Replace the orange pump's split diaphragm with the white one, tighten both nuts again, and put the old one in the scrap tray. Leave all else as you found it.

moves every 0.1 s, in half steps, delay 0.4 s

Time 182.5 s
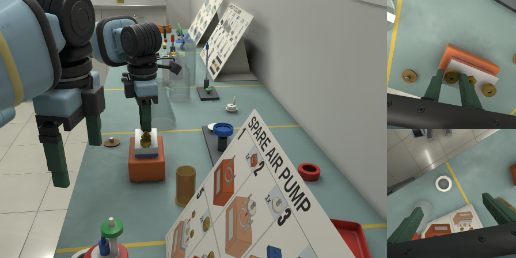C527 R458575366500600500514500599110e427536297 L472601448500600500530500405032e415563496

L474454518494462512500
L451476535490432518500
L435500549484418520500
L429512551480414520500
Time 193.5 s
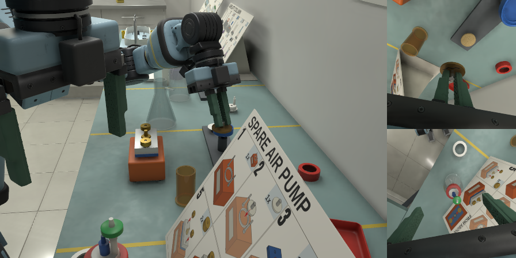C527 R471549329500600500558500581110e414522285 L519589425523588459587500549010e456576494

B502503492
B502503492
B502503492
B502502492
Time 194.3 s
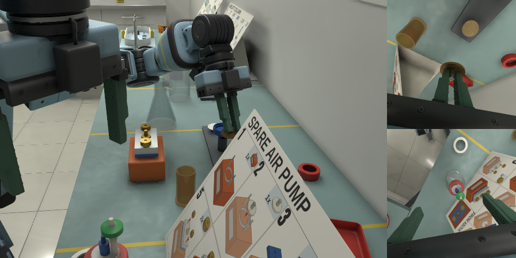C527 R471549325500600500562500579110e412522284 L524589419521588458589500545010e464576491

B501501498
hold
hold
hold
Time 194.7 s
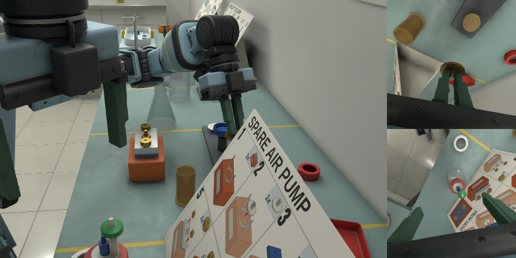C527 R472549324500600500563500578110e411522283 L526589416520588458590500544010e467576489

hold
Le498492504
Le496478510
Le494470514
Le494466514
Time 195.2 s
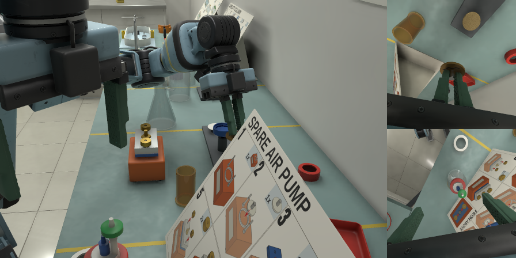C527 R472549324500600500563500577110e412522283 L526589416520588457590500544010e468576489

L500500498e494468512
Le494474510
Le494474510
Le496472508
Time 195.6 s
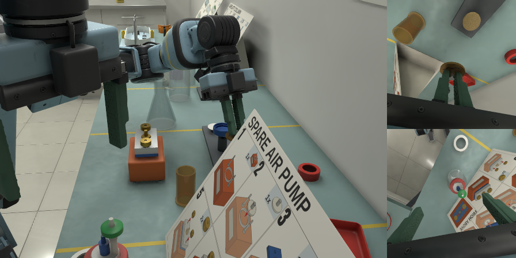C527 R472549324500600500563500577110e412522283 L526589416520588458590500544010e467572491

Le494476508
L500498498e496476506
Le498472506
Le496476506
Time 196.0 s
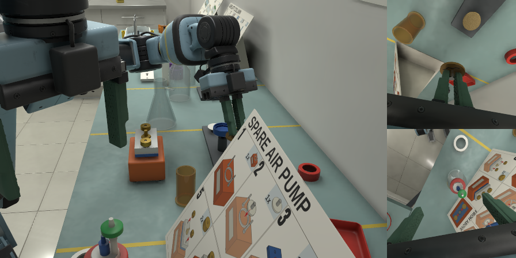C527 R472549324500600500563500577110e412522283 L526589416520588458590500544010e466565493

Le498476504
L500498500e496472506
Le498480504
Re500500500 Le496480502
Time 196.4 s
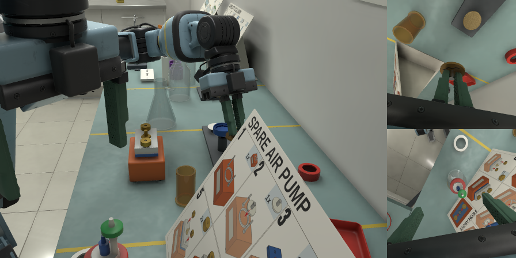C527 R472549324500600500563500577110e412522283 L526589416521588458590500544010e465560494

L500500498e496478502
Le496478502
Le496476502
hold
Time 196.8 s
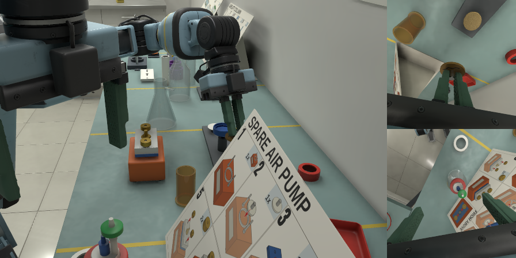C527 R472549324500600500563500577110e412522283 L526589416521588458590500544010e464555495

hold
L500500500498500502500
hold
L500500500500500500500
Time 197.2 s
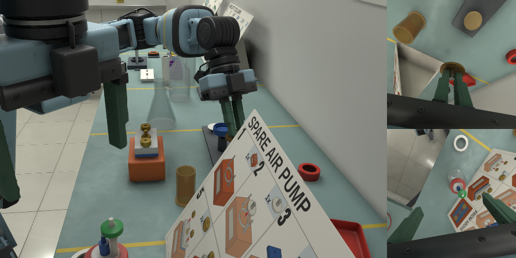C527 R472549324500600500563500577110e412522283 L526589416521588458590500544010e464549496

hold
L516502496500504500500
L544504489500508498500
L572508481502512498500e559512465
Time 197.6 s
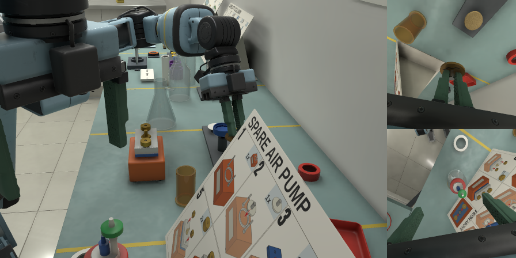C527 R472549324500600500563500577110e412522283 L526589416520588457590501544010e464549496

L590510473502514498500
L595512465500514500500
L593514459500514500500e573484435
L585524451500516498500
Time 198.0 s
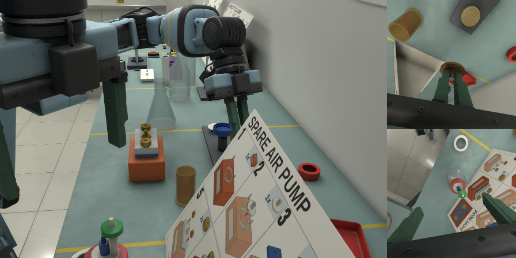C527 R471549324500600500563500577110e412522283 L530589415519588457591500541010e467550494

L579530439500516498500e569478423
Re500502500 L567538431500516500500e565468413
L557534423500516498500e559470409
L543542417500514498500e551482407
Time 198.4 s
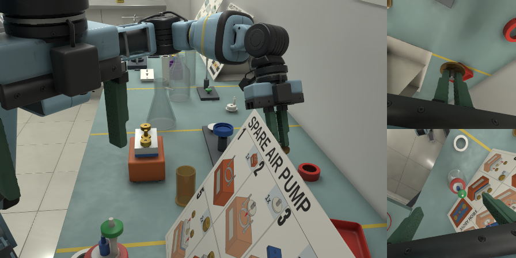C527 R472549324500600500563500577110e412522283 L550592408514588455595501531010e483550481

L531548414500514500500e543494405
L523542420500514498500e535498411
L515538432500512498500e527506424
L509524454500508500500
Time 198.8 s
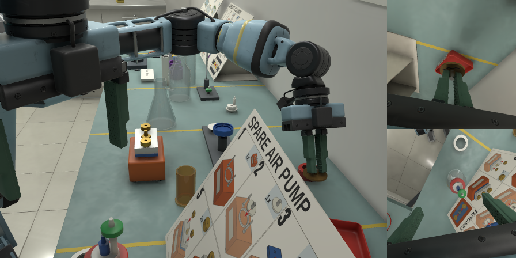C527 R472549324500600500563500577110e412522283 L564599393508588454598500518010e497544463

L504510480
hold
hold
hold
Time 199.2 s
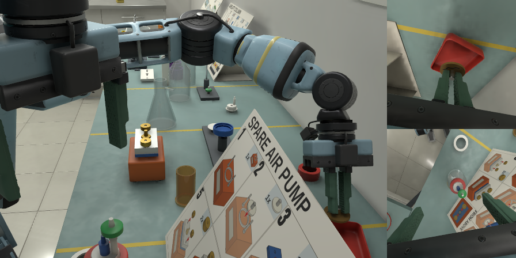C527 R472549324500600500563500577110e412522283 L570608376504589454600500508010e505544443

L502522500
L500544500
L500550500e504514488
L502540500e502508488
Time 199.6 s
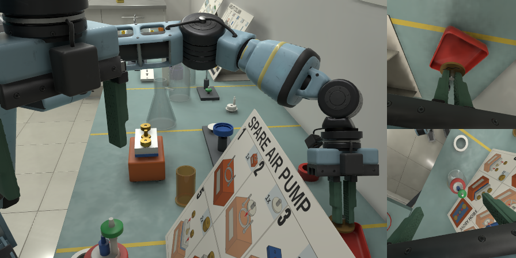C527 R472549324500600500563500577110e412522283 L570609374503588454600500506010e506544440

L500528500
L500520500
L500512500
hold
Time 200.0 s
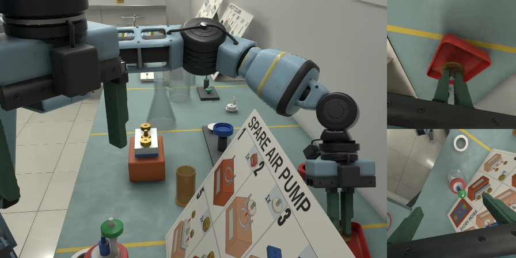C527 R472549324500600500563500577110e412522283 L570617374503589454600500506010e506547439

hold
hold
L500498500500500500518
hold
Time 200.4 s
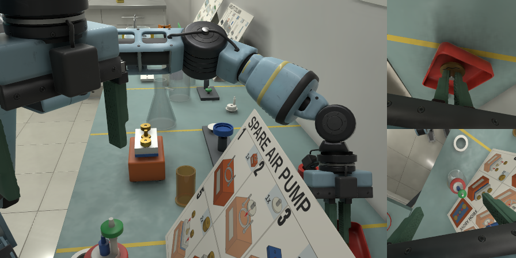C527 R472549324500600500563500577110e412522283 L571621374503589454600500506010e506549437

L500500500
hold
L500486500
L500462500
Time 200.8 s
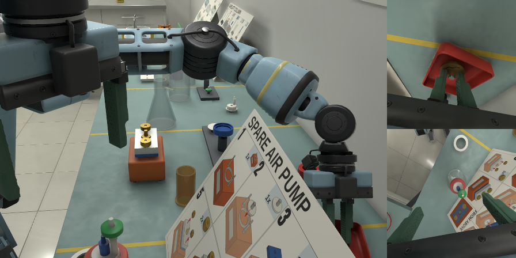C527 R472549324500600500563500577110e412522283 L571621374503589454600500506026e506549437

L500444500
L498444500
L498458500
hold
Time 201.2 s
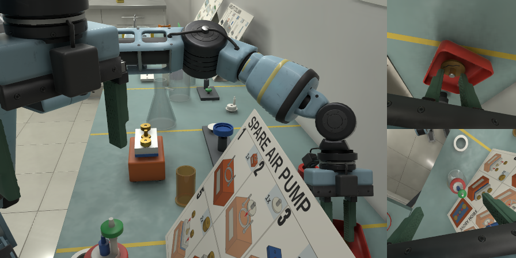C527 R472549324500600500563500577110e412522283 L571619374503589454600500506028e506548437

hold
hold
hold
L498480522502498500540
